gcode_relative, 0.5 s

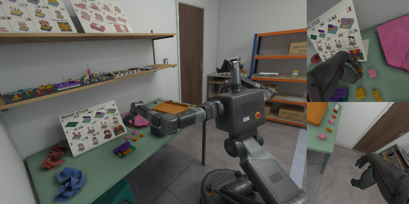R 450 -300 133, 0 0 -100, 100 0 0, 44, tips 15 17 125, 24 76 125, 6 76 125, -10 40 66, -21 39 60. L 402 693 97, 16 -11 -98, -67 -74 -3, 7, tips 15 -34 124, 24 -54 125, 6 -58 125, -10 -43 56, -22 -42 51. Base. Camera -637 842 648, 89 -30 -34, -35 -93 -9

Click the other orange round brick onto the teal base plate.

T1 G91 G1 X-0.7 Y0.0 Z0.4 A0.0 B0.0 C0.0 S43.9
T2 G91 G1 X-57.0 Y11.3 Z-15.0 A0.5 B0.6 C-17.8 S0.0
